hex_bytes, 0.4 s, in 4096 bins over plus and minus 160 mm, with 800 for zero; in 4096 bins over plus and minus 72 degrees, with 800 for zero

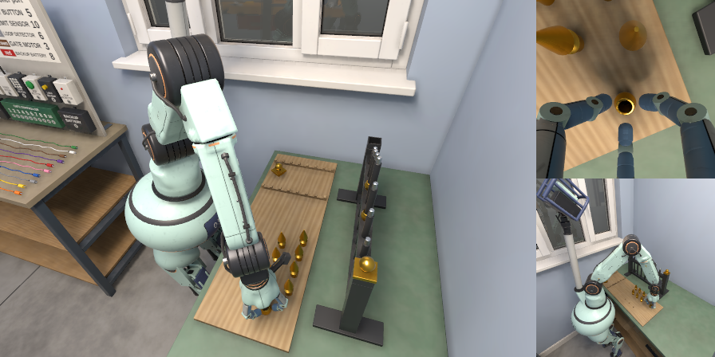R -45 733 340, 8 99 7, 23 5 -97, 35, tips 0 -26 146, 22 13 147, -22 12 146. Base. Camera 787, -3 67 74, 100 5 0

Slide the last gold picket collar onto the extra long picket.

7E680D912800800800C0D800800800800800800800800800800800800
